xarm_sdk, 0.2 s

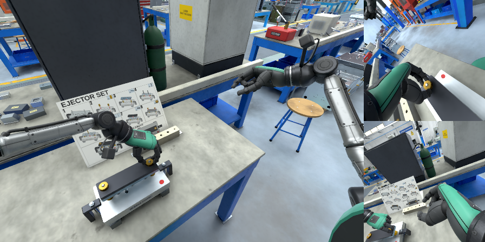R 519 -329 364, 6 84 -54, 100 -8 0, 16, tips 15 25 124, 15 68 125, 6 44 74, -10 40 66, -22 39 60. L 474 -6 145, 0 -1 -100, 2 100 -1, 18, tips 17 -29 124, 23 -64 126, 5 -59 125, -10 -42 56, -22 -41 51. Base. Head -15 39. Camera 95 -22 638, 73 -20 -65, -26 -97 1
right.set_servo_cartesian([518.8, -329.2, 363.6, -179.5, -57.0, 85.2])
right.set_gripper_position(139)
right.move_thumb(14.8, 25.4, 124.0)
right.move_index(15.1, 68.2, 125.1)
right.move_middle(6.4, 43.9, 74.0)
right.move_ring(-9.7, 40.0, 65.8)
right.move_little(-21.6, 38.8, 59.6)
left.set_servo_cartesian([473.8, -6.4, 145.0, -179.6, 0.2, 179.1])
left.set_gripper_position(159)
left.move_thumb(17.2, -28.6, 123.8)
left.move_index(22.9, -64.4, 125.8)
left.move_middle(4.9, -58.7, 124.5)
left.move_ring(-9.6, -41.9, 56.2)
left.move_little(-21.6, -41.0, 51.5)
base.move(0.0, 0.0, 0.0)
head.move(-15.0, 39.1)

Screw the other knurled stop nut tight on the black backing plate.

right.set_servo_cartesian([517.2, -329.4, 364.4, -179.7, -57.0, 85.3])
right.set_gripper_position(137)
right.move_thumb(14.7, 25.5, 124.0)
right.move_index(14.5, 68.6, 124.8)
right.move_middle(6.3, 44.0, 74.3)
right.move_ring(-9.8, 40.2, 65.4)
right.move_little(-21.2, 39.3, 59.2)
left.set_servo_cartesian([466.9, -7.2, 146.7, -179.6, -0.3, 156.1])
left.set_gripper_position(22)
left.move_thumb(16.9, -48.8, 116.8)
left.move_index(21.3, -49.1, 120.7)
left.move_middle(5.7, -48.9, 119.2)
left.move_ring(-9.7, -41.8, 56.4)
left.move_little(-21.4, -41.5, 51.0)
base.move(0.1, 0.0, 0.0)
head.move(-14.9, 39.0)
